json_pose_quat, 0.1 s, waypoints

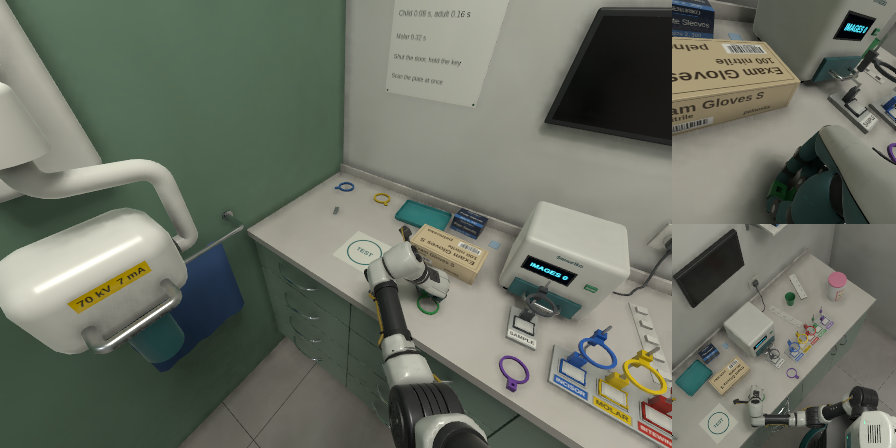R 557 -282 17, 24 -1 -97, -8 -100 -1, 5, tips 15 32 124, 16 60 126, 6 43 74, -10 40 66, -22 39 60. Base. Camera 77 -5 669, 77 -2 -64, -3 -100 0
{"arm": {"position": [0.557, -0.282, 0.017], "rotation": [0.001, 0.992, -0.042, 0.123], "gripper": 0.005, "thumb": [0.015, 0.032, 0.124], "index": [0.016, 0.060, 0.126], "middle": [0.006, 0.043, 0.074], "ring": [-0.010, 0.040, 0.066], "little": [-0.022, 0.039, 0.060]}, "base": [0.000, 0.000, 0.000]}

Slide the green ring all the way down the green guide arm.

{"arm": {"position": [0.556, -0.282, 0.017], "gripper": 0.000, "thumb": [0.016, 0.041, 0.122], "index": [0.017, 0.051, 0.122], "middle": [0.006, 0.043, 0.071], "ring": [-0.010, 0.040, 0.063], "little": [-0.021, 0.039, 0.058]}, "base": [0.000, 0.001, 0.000]}
